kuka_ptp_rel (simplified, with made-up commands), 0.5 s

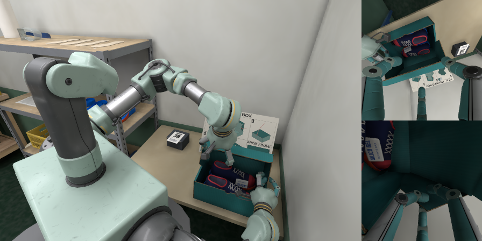R joints 7 2 6 110 56 -46 2, 600 -181 187, 94 34 -6, 20 -42 89, 15, tips 0 8 135, 17 10 147, -15 12 147. L joints 114 0 -95 105 130 -120 84, 455 -42 360, 44 20 -88, -50 87 -5, 92, tips 0 54 147, 47 -27 147, -46 -27 147. Torso joints 495. Base. Camera -43 -304 800, 63 59 -51, 68 -74 -1

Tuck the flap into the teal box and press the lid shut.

R: PTP_REL {A1 -0.12, A2 0.04, A3 0.02, A4 0.12, A5 0.08, A6 0.05, A7 -0.04}
R: GRIP(0.0)
L: PTP_REL {A1 -3.67, A2 2.44, A3 1.18, A4 -8.27, A5 -4.79, A6 2.84, A7 1.51}
L: GRIP(92.2)
